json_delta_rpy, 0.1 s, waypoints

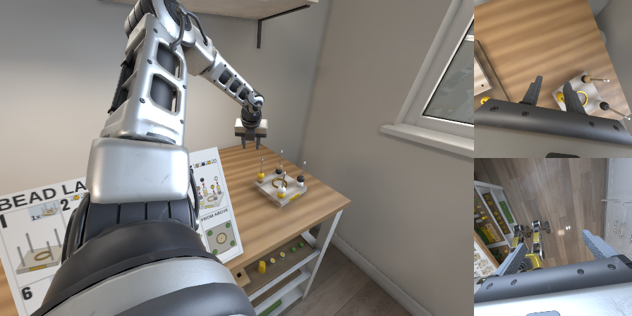R 305 -352 446, 0 0 -100, 0 -100 0, 110. L 422 597 171, 25 33 -91, 81 -59 0, 42. Base. Head 62 30. Camera 83 80 466, 41 77 -50, 88 -47 0

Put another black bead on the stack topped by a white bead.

{"right": {"position": {"x": -0.2, "y": -0.8, "z": 0.0}}, "left": {"position": {"x": -44.1, "y": 23.6, "z": 0.0}, "rotation": {"roll": 0.1, "pitch": 0.5, "yaw": 10.4}}, "base": {"forward": 0.2, "left": 0.0, "turn_left": 0.0}, "head": {"pan": -0.1, "tilt": 0.0}}
